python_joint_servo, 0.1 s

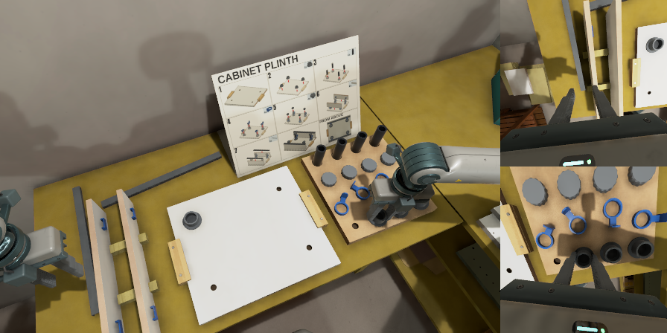R joints 87 68 -87 134 -90 91 -94, 429 -332 41, 0 0 -100, -34 -94 0, 37. L joints 131 63 -124 108 107 -88 39, 531 422 169, 0 0 -100, 0 -100 0, 44. Torso joints 605. Base. Camera 245 114 817, 50 -19 -84, -37 -93 -1
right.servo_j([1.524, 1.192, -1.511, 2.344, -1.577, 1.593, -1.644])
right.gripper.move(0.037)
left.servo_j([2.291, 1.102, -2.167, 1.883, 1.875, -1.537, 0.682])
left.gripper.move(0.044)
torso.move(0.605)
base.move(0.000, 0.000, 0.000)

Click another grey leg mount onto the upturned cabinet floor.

right.servo_j([1.529, 1.193, -1.508, 2.344, -1.570, 1.597, -1.644])
right.gripper.move(0.027)
